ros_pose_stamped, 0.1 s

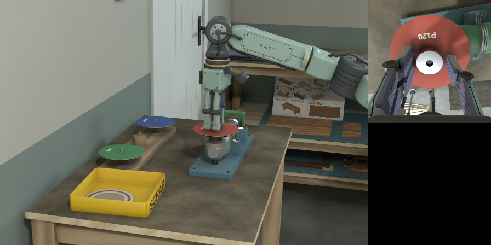R 843 -111 146, 0 0 -100, 0 -100 0, 48. Base. Camera 291 1323 604, 39 -87 -29, -91 -41 1
pose: {position: {x: 0.8433, y: -0.1110, z: 0.1459}, orientation: {x: 1.000, y: -0.001, z: 0.002, w: 0.001}}
gripper: {position: 0.0482}
base: {forward: 0.0000, left: 0.0000, turn_left: 0.000}

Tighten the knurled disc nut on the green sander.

pose: {position: {x: 0.8436, y: -0.1109, z: 0.1457}, orientation: {x: 1.000, y: -0.003, z: 0.002, w: 0.001}}
gripper: {position: 0.0292}
